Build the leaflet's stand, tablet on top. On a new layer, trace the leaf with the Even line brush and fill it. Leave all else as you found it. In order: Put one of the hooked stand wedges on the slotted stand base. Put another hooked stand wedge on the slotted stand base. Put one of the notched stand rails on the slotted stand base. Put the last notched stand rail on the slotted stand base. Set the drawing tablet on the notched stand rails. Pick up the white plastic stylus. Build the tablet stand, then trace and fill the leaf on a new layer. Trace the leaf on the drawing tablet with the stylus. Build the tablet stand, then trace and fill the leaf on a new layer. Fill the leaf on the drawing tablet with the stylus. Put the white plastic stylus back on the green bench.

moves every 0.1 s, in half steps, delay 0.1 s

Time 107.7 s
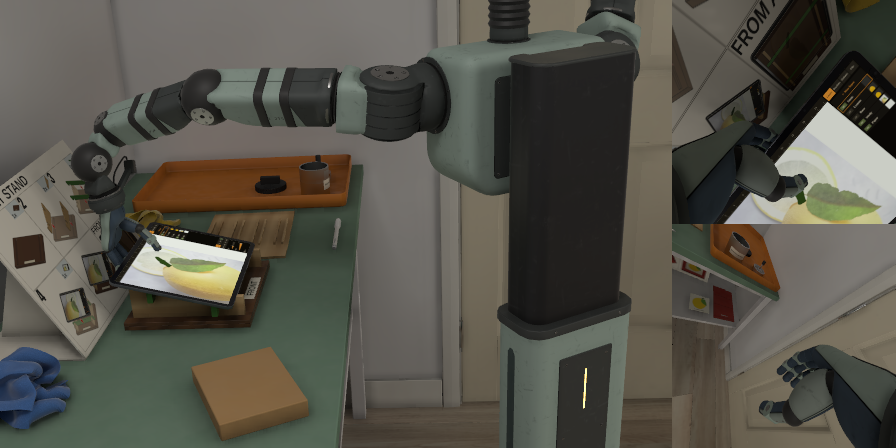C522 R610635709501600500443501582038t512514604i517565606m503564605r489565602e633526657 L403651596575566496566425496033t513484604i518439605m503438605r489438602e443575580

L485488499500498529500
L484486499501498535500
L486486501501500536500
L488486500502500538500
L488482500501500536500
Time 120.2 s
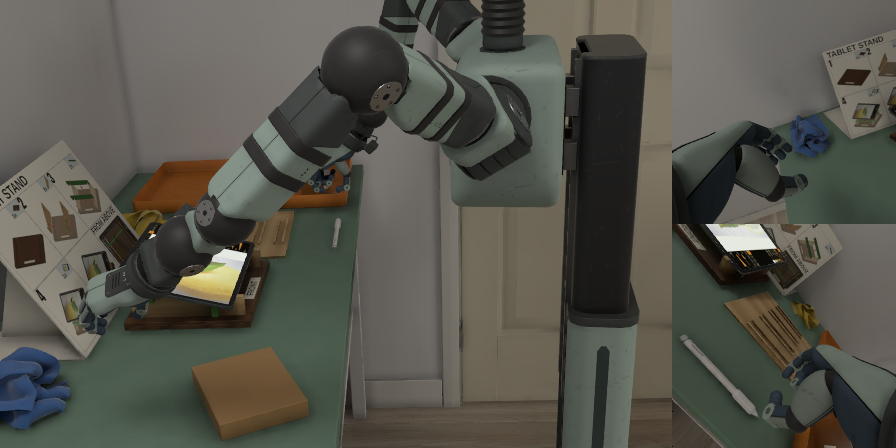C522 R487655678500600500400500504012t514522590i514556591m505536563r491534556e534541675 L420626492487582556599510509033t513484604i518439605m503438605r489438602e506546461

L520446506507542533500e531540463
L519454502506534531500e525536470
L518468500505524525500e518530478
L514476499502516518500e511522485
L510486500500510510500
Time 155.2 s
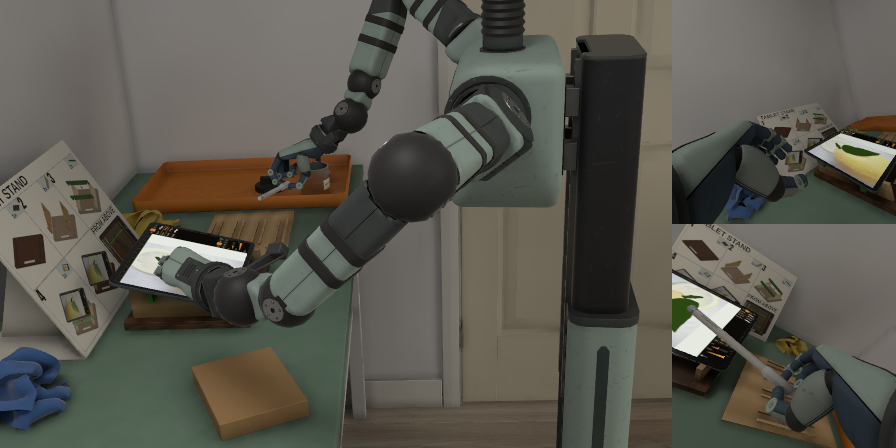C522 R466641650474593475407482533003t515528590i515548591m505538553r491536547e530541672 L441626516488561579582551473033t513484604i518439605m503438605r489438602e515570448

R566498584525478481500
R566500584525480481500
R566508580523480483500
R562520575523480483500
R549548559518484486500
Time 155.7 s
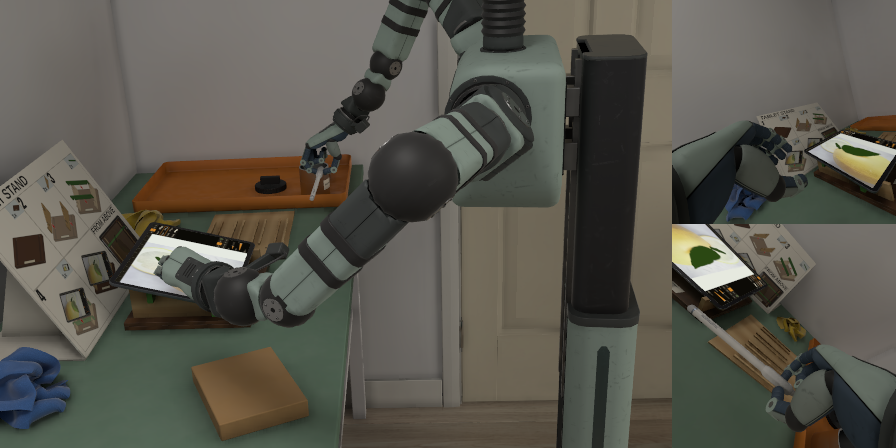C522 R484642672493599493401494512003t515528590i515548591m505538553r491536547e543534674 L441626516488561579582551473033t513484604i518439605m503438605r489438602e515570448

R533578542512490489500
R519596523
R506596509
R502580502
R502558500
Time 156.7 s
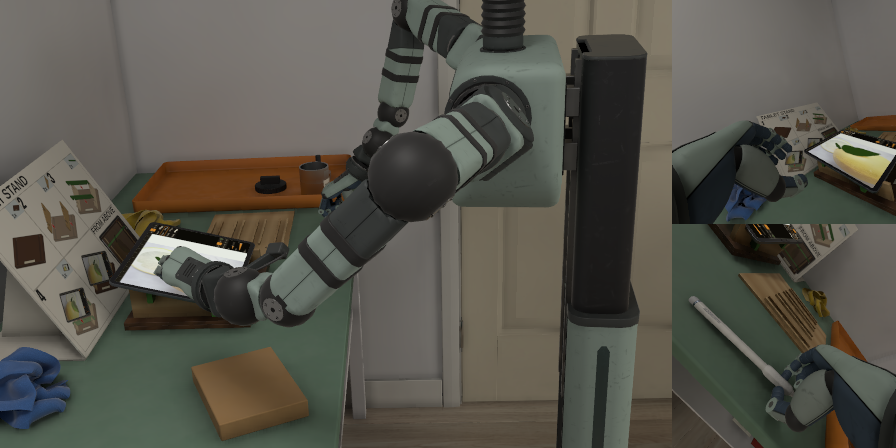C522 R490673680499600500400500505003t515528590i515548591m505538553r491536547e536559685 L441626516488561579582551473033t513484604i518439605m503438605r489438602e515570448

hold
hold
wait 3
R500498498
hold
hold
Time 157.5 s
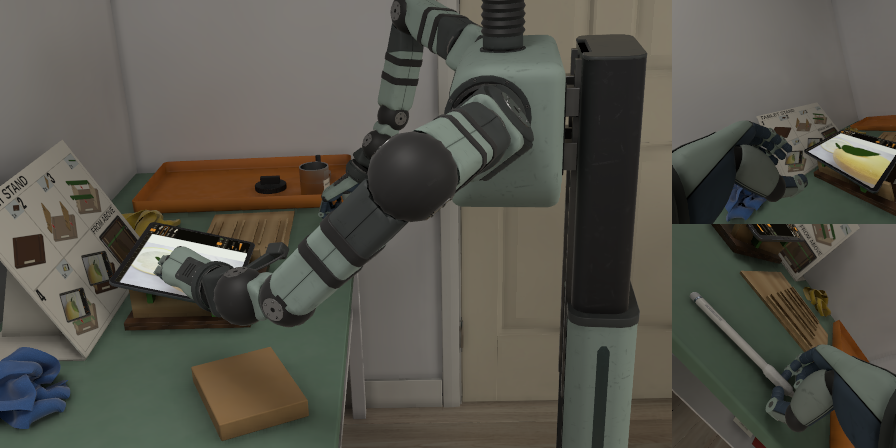C522 R490674680499600500400499505003t515528590i515548591m505538553r491536547e536561685 L441626516488561579582551473033t513484604i518439605m503438605r489438602e515570448

R502500500
hold
Rt501505497i501496498
Rt500502499i500498499
Rt500499500i500501500
hold
Rt500499500i500501500
Ri500501500
Rt500497500i500503500
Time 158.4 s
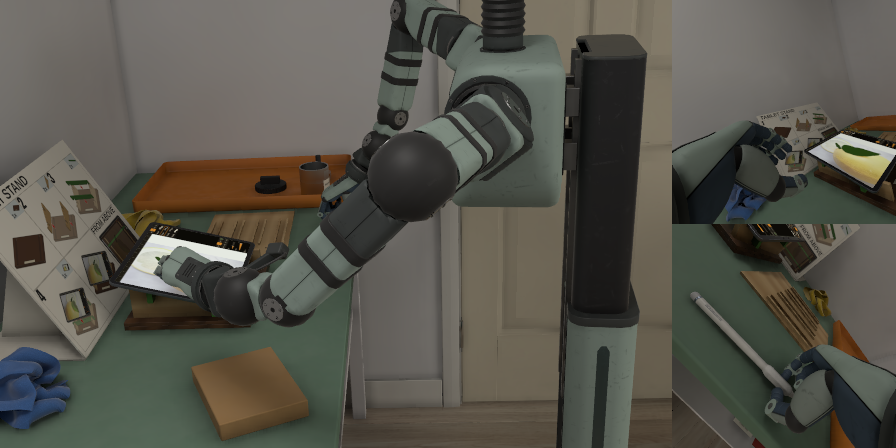C522 R490674680499600500400499505006t515526591i515550591m505538553r491536547e535561685 L441626516488561579582551473033t513484604i518439605m503438605r489438602e515570448

Rt500493501i499508500m500499503r500499502
Rt500494500i499508500m500499506r500499504
Rt500497500m500499506r500499504
Rm500500505r500499505
Rm500500504r500499504
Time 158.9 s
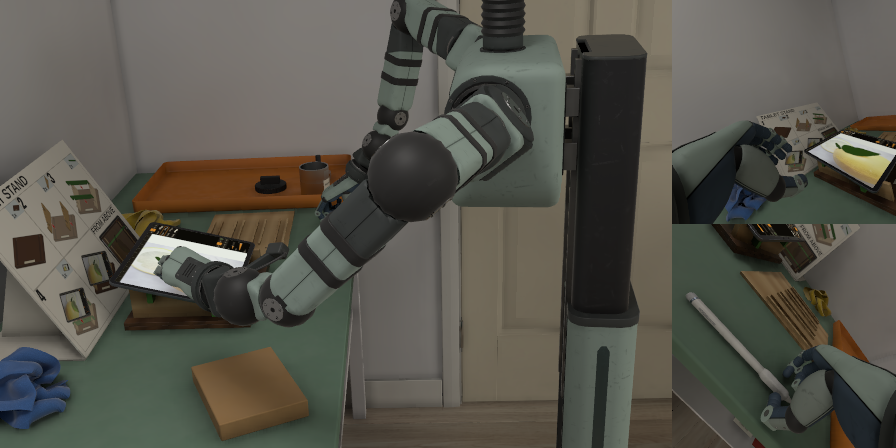C522 R490674680499600500400499505015t514520591i514558591m505536559r491535551e535561685 L441626516488561579582551473033t513484604i518439605m503438605r489438602e515570448

R502496500r500499504
R502486500m500500502r500500502
R502470500
R502448500
R502428500
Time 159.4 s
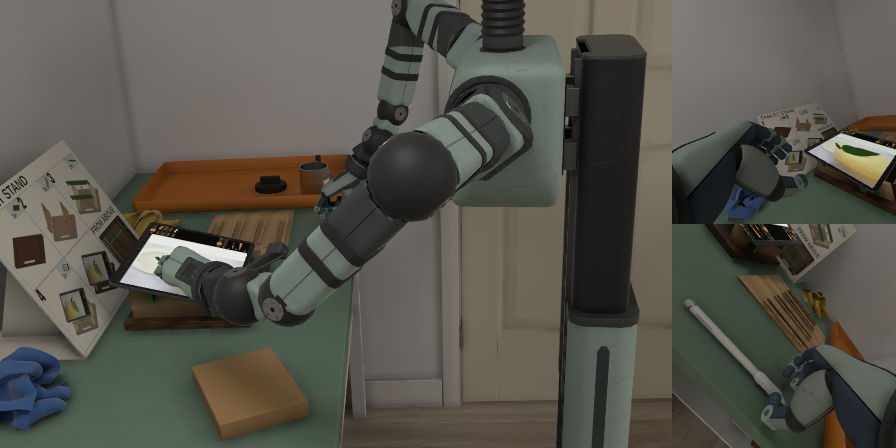C522 R490670680499600500400499505015t514520591i514559591m505536562r492534555e536558684 L441626516488561579582551473033t513484604i518439605m503438605r489438602e515570448

R502412500
R502404500502500500500e528414466
R504406499
R502412500
R502434500
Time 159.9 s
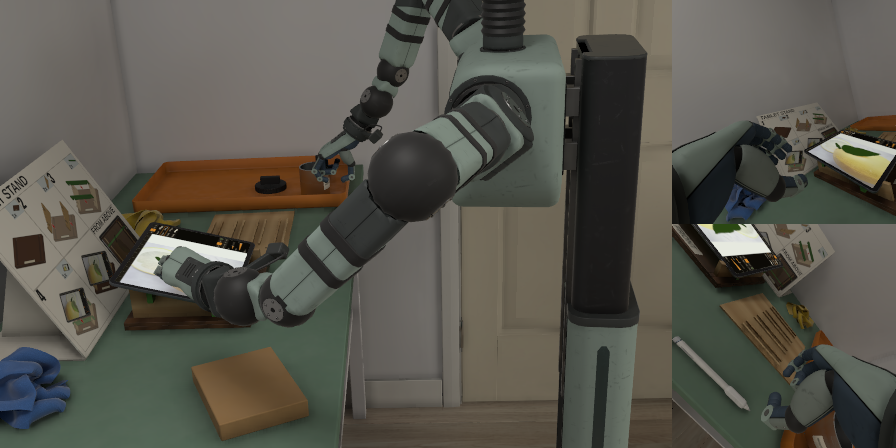C522 R490647680499600501400499505015t514520591i514559591m505536562r491534555e543538677 L441626516488561579582551473033t513484604i518439605m503438605r489438602e515570448

R502456500
R502478502
hold
hold
hold
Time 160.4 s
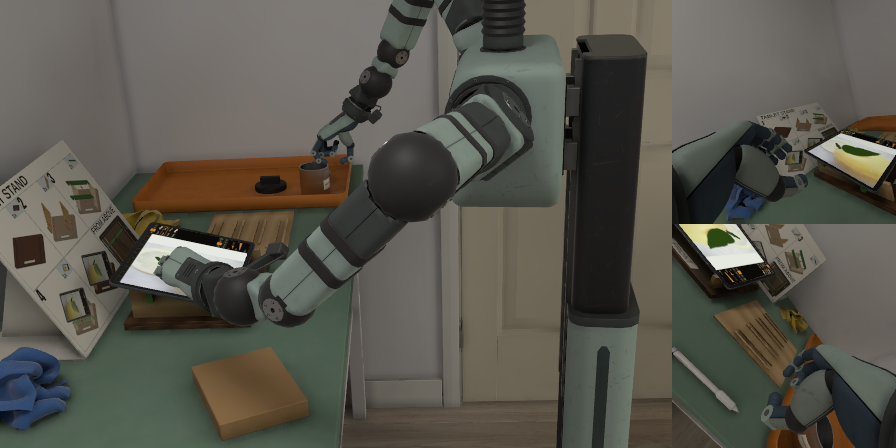C522 R490639680499600500400499505015t514520591i514559591m505536562r491534555e546530672 L441626516488561579582551473033t513484604i518439605m503438605r489438602e515570448

hold
hold
hold
hold
hold
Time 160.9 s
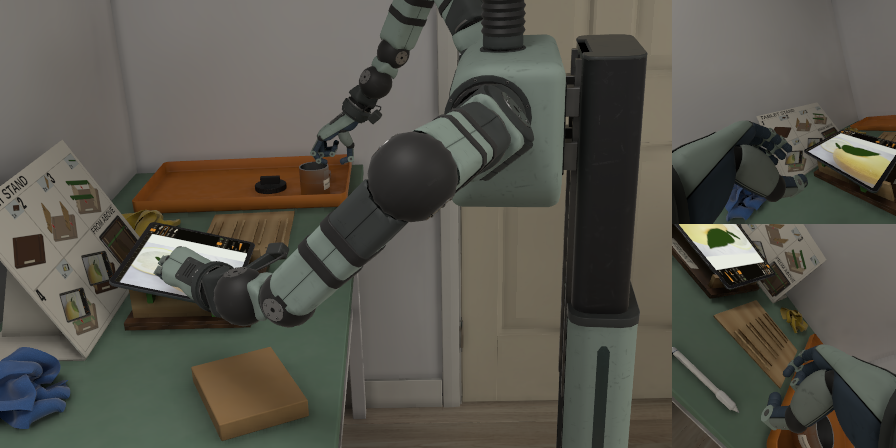C522 R490639680499600500400499505015t514520591i514559591m505536562r491534555e546530672 L441626516488561579582551473033t513484604i518439605m503438605r489438602e515570448

hold
hold
hold
hold
hold
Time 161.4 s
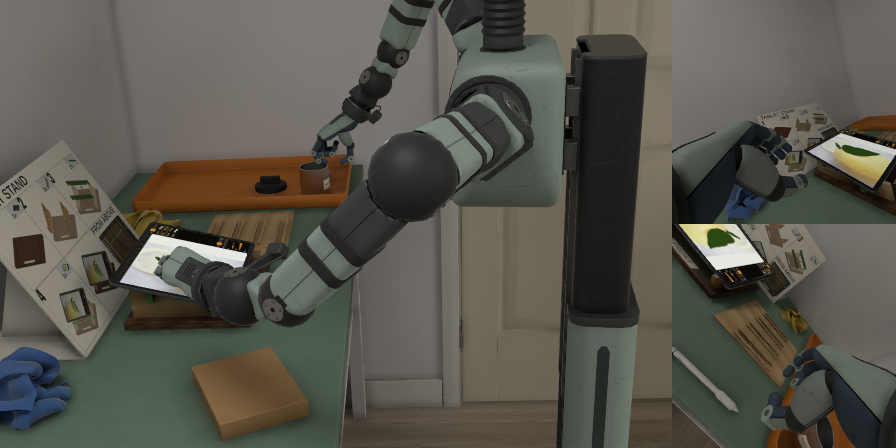C522 R490639680499600500400499505015t514520591i514559591m505536562r491534555e546530672 L441626516488561579582551473033t513484604i518439605m503438605r489438602e515570448

done
